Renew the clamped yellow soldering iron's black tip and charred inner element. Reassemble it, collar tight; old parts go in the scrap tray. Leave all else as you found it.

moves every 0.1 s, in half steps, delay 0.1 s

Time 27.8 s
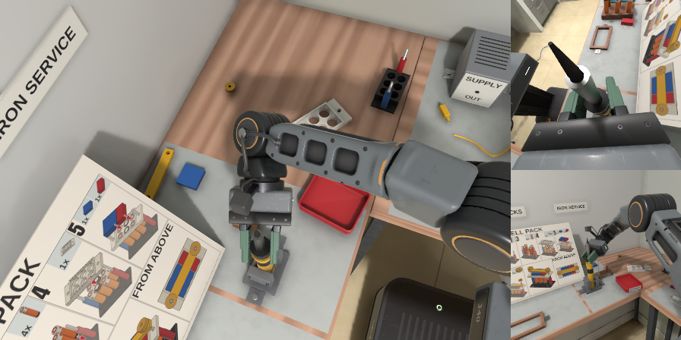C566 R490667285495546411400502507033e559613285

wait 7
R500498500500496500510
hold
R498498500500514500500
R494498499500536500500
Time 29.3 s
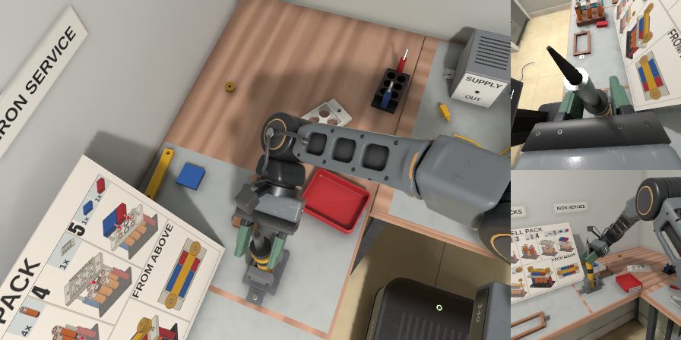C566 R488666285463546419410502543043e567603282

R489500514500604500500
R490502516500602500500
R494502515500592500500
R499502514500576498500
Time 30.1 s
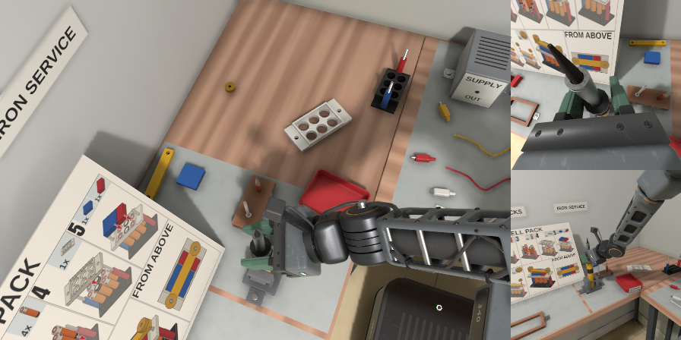C566 R486667290412548506508503600043e586585261

R499500504500502500500
R498500500500486500500
R497498493500468500500
R498498491500452500500
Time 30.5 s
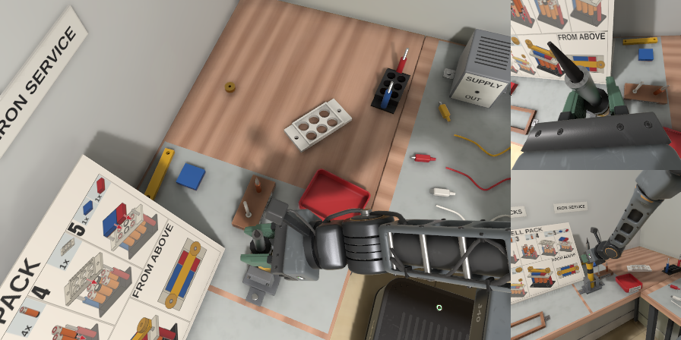C566 R486667291413548509511502599033e586585260

R498498489500438502500
R499498485500426500500
R501498486500418500500
R506498485500414502500
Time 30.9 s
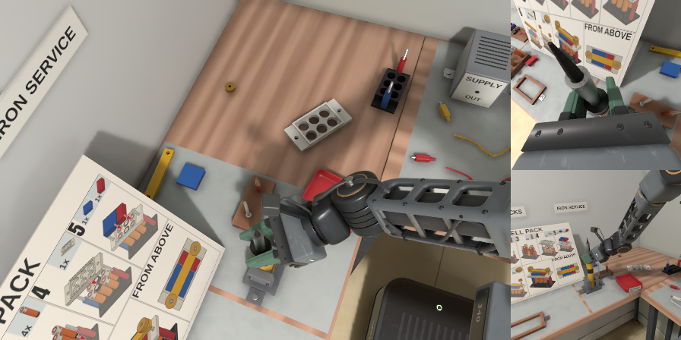C566 R486667288417548472470503595033e582588268

R507498487500414502500
R509498488500414500500
R511498490500416500500
R512498493500422500500
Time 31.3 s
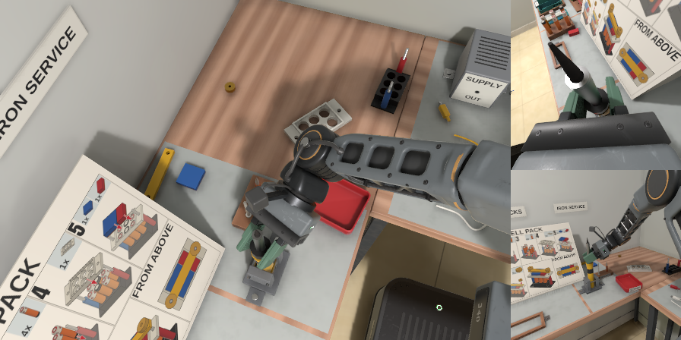C566 R488667286448547429420503561033e572598279

R512498494500434500500
R509498496500448500500
R507498497500464500510
R502498499500480500500
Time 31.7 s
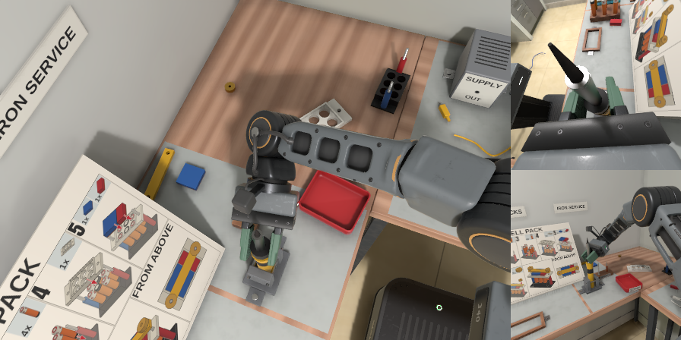C566 R490666285486546412401502517033e561610284

R500498498500494500500
R498498500500514500500
R494500501500534500500
R491500502500558500500
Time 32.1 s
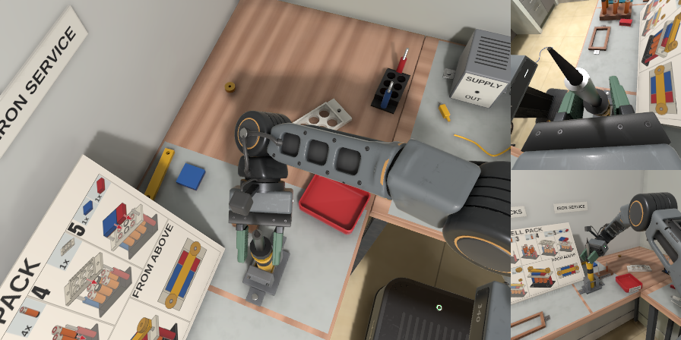C566 R490666285490546412401502512043e560612284

R487500505500578500500
R486498507500594502500
R485498511500602500500
R489500514500606500500
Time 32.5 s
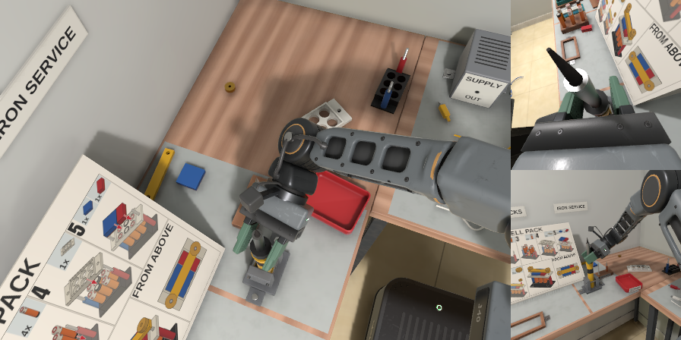C566 R487666285447546428420502560043e571598279

R492502517500602500500
R496504516500588498500
R499502514500574498500
R499502512500560498500
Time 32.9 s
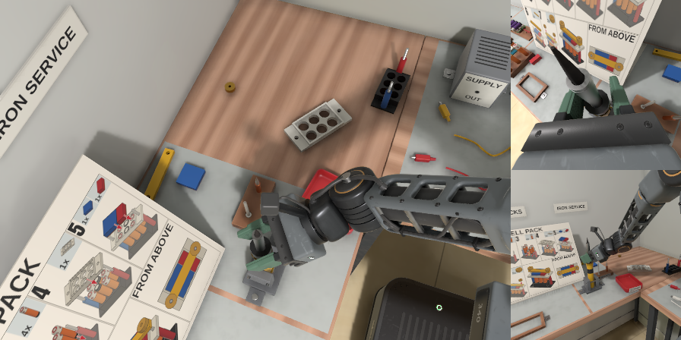C566 R486667289414547480479503598043e583587266

R500500508500546500482
R501500504500530500500
R501500504500516500500
R498500501500498500500
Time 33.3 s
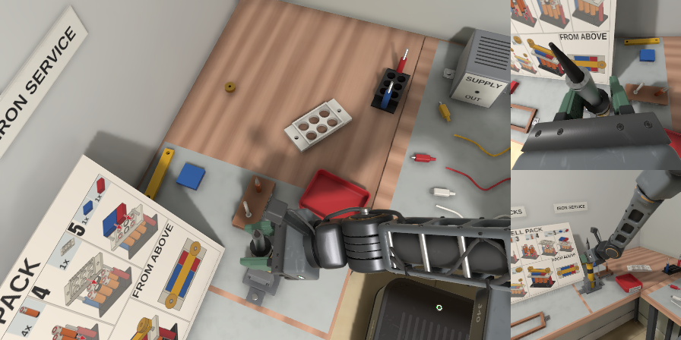C566 R486667290413548510513503599043e586584260

R497498497500482500500
R496498493500464500500
R496498491500448502500
R497498487500436502500
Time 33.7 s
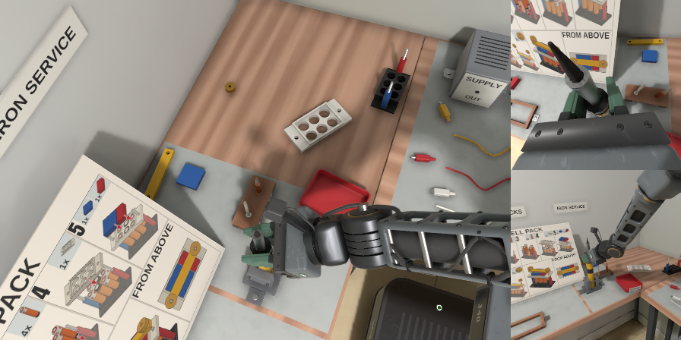C566 R486667290412548501503502600033e586585262

R499498485500424500500
R502498484500414500500
R506498485500412502500
R507498487500412502500
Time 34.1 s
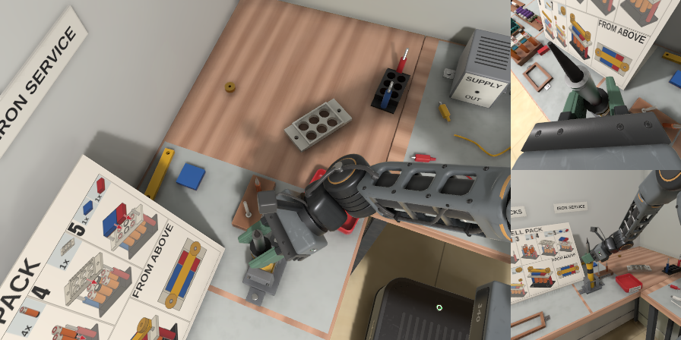C566 R486667288423547457453503588033e579590271

R509498488500412500500
R511498490500416500500
R512496493500422500500
R510494494500434500500
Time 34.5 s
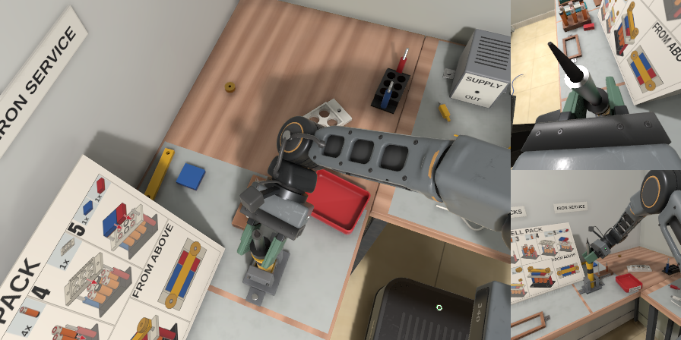C566 R488667285462546420410503544033e568602281

R509492496500450500500
R505490497500468500500
hold
hold
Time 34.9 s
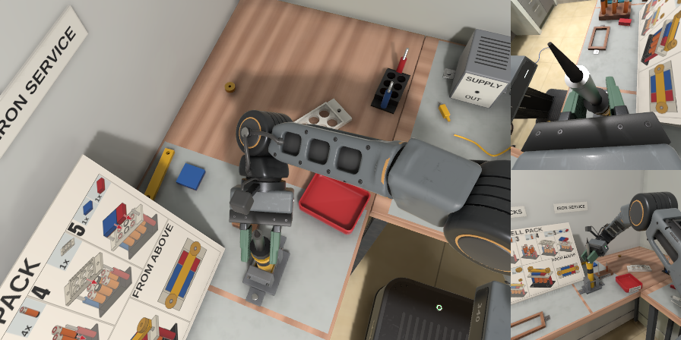C566 R490666285493546411400503509033e559613285

hold
R500500498
hold
hold
hold
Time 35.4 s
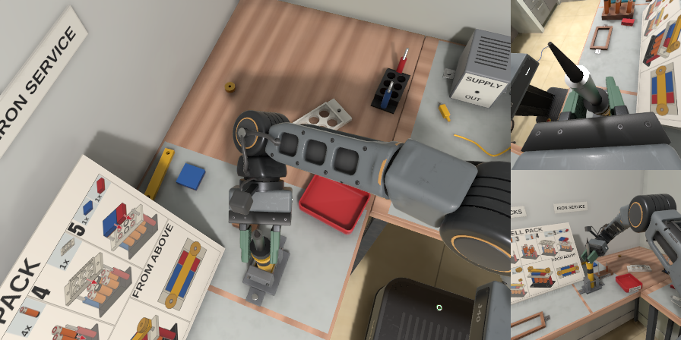C566 R490666285495546411400503507033e559613285

R500500500
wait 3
R500496498500496500510
R500492498
R499494498500512502500
R494498499500534502500
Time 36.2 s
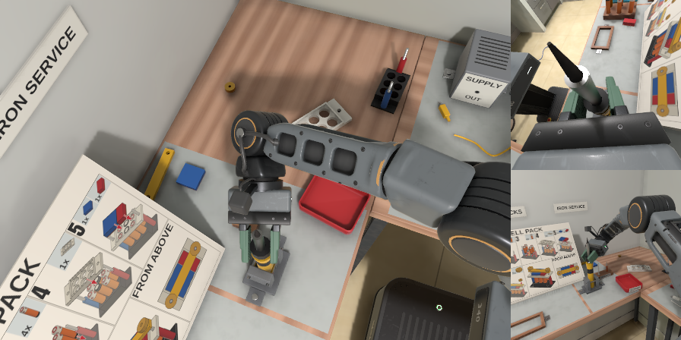C566 R490666285495546411400502506035e558614285

R491504502500558500500
R488504507500578498500
R486498507500592500500
R486498509500600500500
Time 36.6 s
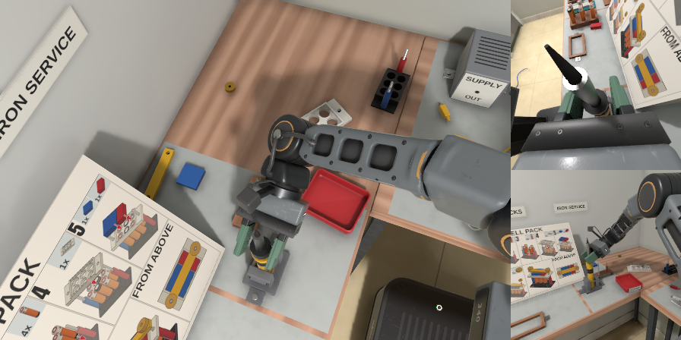C566 R488666285457546422413503550043e567603282

R487500513500606500500
R492502517500604498500
R496502516500590498500
R499502514500578498500
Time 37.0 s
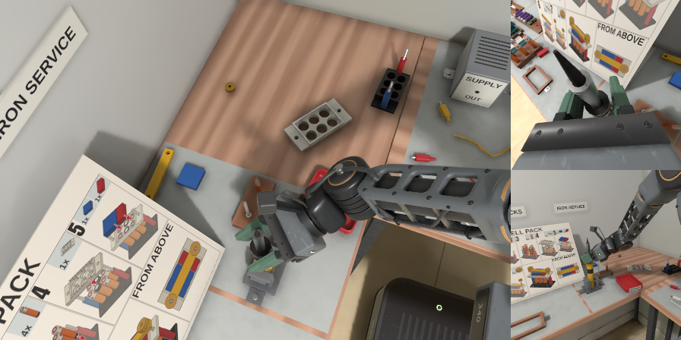C566 R486666288416547472469503595043e581589269

R499502512500562498500
R500502508500550500500
R501502506500534500481
R501502504500518500500
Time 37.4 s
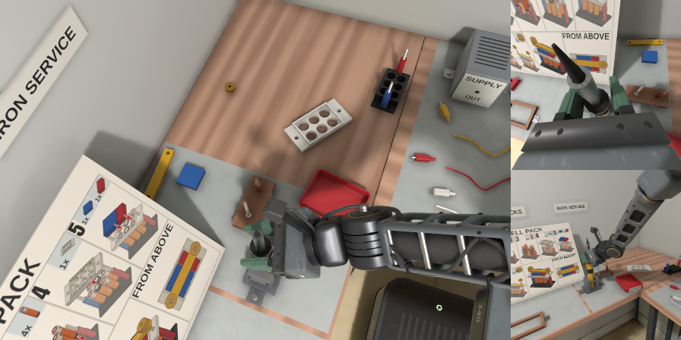C566 R486667290413548508511502599043e586585261

R500498502500502500500
R496498499500486500500
R496498493500468502500
R496496491500452502500
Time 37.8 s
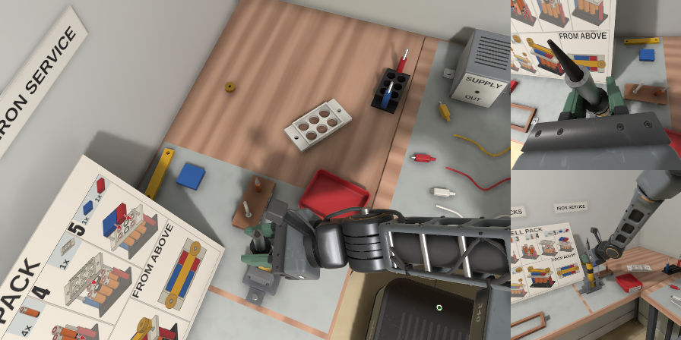C566 R486667290413548506508502600034e586585260

R496496489500440500500
R499496485500426500500
R502496484500418500500
R504496484500414500500
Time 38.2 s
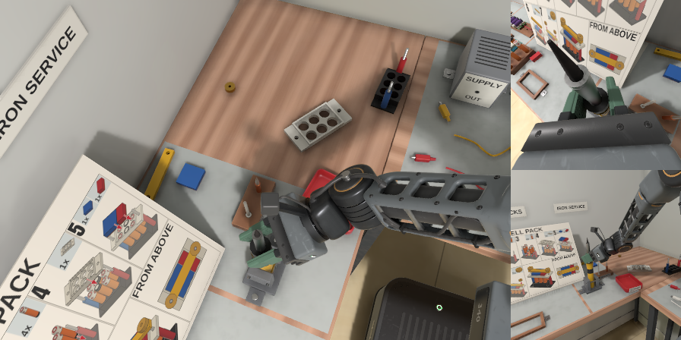C566 R486667288419547466463503593034e582588267

R506496485500412500500
R509496488500414500500
R511496490500416500500
R510496492500422500500
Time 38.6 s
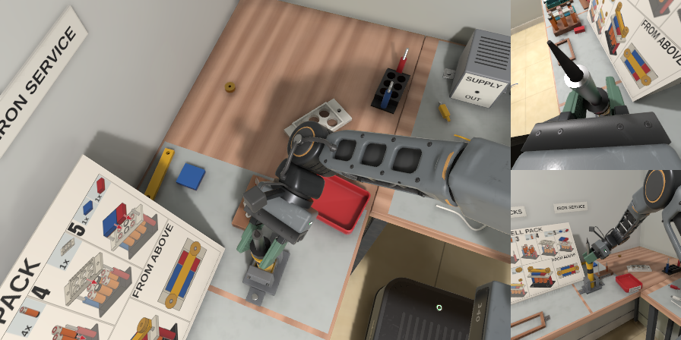C566 R488667286453547425416503554034e572598279

R510496494500432500500
R507496496500450500500
R505496497500464500510
R503496497500480500500
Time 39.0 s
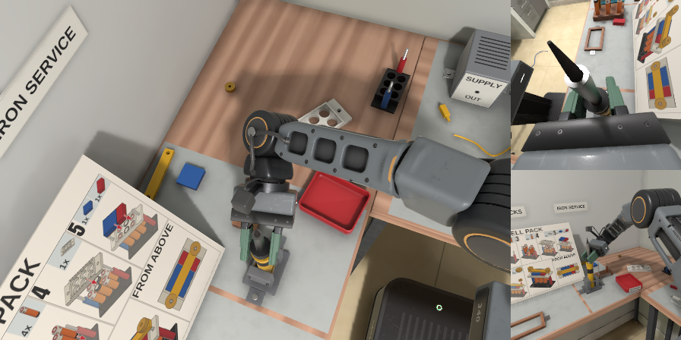C566 R490667285489546412401502514034e561610284

R500496498500494500500
R499498498500514500500
R494502501500534500500
R491500504500558500500
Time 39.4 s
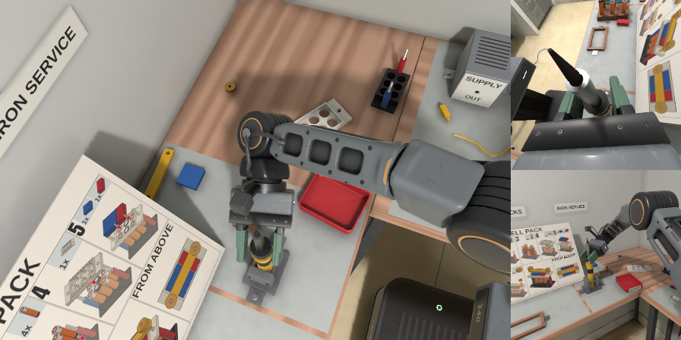C566 R490666284487546412401502515044e560611284

R488498506500578500500
R486498507500594500500
R485500511500602500500
R489502514500604500500
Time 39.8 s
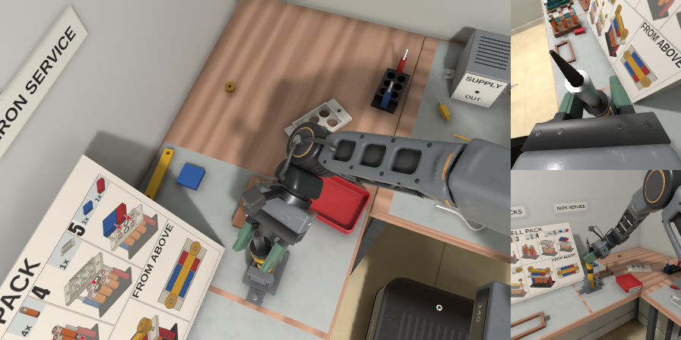C566 R487666286441546434426503568044e571598279

R492502515500602500500
R496502516500588498500
R499502514500574498500
R499500512500560500500
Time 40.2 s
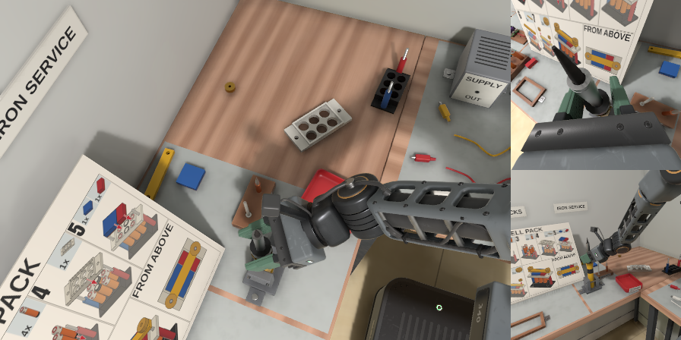C566 R486667289413547485485503599044e583587266

R500500508500546500481
R501500506500530498500
R499502504500516498500
R498500500500498500500
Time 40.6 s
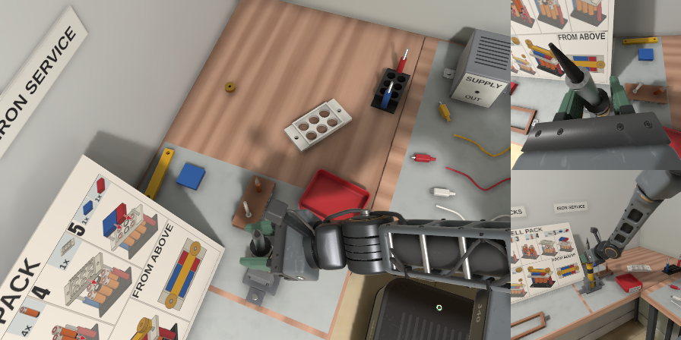C566 R486667291413549512514502599043e586584260

R499498498500482502500
R497498493500464502500
R498498489500450502500
R499498487500436502500
